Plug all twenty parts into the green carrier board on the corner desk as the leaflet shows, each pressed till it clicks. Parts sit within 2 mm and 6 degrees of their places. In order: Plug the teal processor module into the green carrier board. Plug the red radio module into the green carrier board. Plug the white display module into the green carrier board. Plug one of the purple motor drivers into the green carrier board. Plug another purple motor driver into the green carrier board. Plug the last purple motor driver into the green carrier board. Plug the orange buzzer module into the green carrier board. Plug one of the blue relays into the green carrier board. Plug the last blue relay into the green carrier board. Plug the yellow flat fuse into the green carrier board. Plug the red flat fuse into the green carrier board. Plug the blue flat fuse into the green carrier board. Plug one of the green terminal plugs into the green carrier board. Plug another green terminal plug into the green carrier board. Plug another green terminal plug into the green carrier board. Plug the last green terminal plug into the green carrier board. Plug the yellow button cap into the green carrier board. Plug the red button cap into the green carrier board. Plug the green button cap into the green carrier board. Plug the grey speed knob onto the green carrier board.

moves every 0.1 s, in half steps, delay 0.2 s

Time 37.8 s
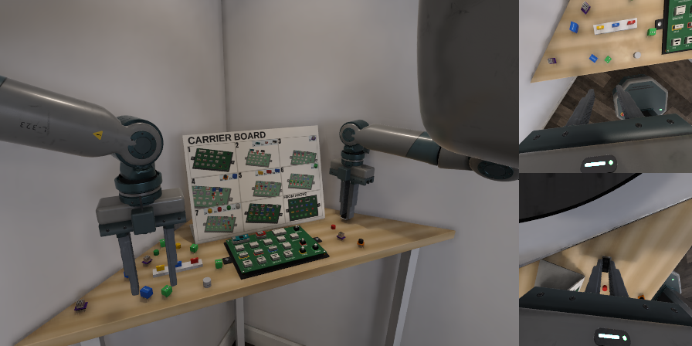C519 R570604457500600501559500420015e627535394 L453588356500600500593500536053e401484299

R383458445499516498500e417504503
R363480435499518498500e395510494
R354492432499520498500e385512487
R351496432500520500500e380508480
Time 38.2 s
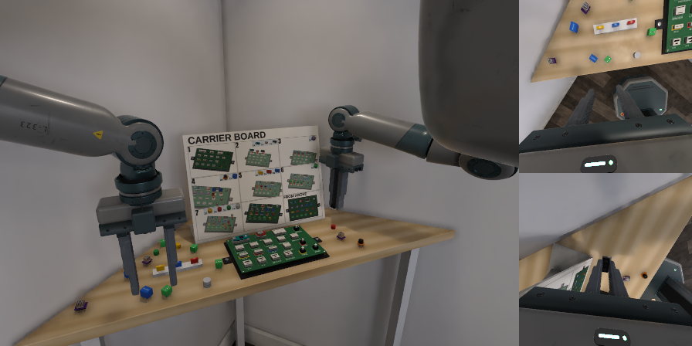C519 R557593452500600500554500416015e620535395 L453588356500600500593500536053e401483299

R355500434501520502500e379504476
R369508439501518502500e388500474
R387518447501516502500
R417524460501512502500
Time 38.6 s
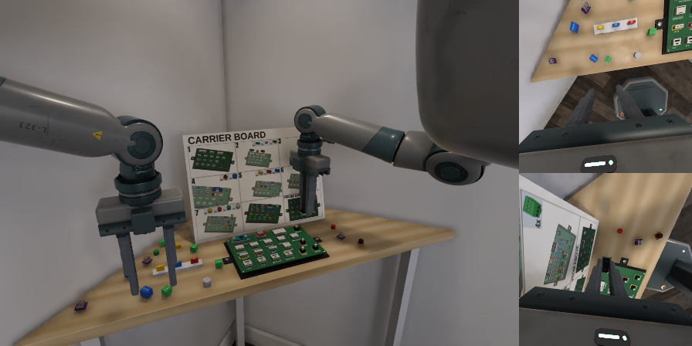C519 R532593440501600500544499410015e601536392 L452588356500600500593500536053e401484299

R445526474
R472516486501504502500
R490508493
hold
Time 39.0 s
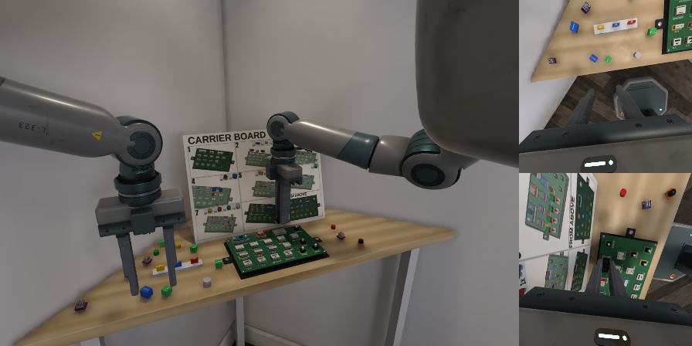C519 R515596433501600500537500407015e587537387 L452588356500600500593500536053e401484300

hold
hold
hold
hold
R504498499
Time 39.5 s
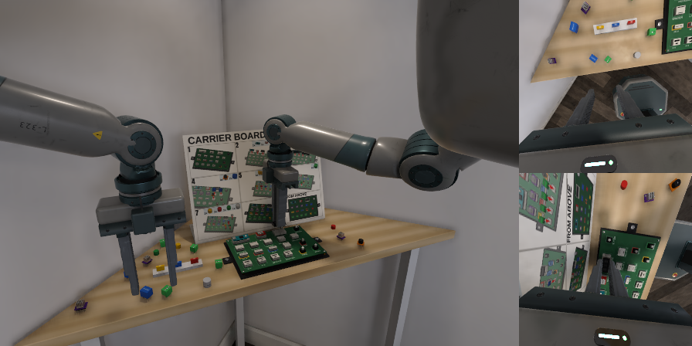C519 R514598432500600500536500407015e586537386 L453588356500600500593500536053e401483300

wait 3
R503506500
R503512500
R503518498
R503518498500500500500
R509514498
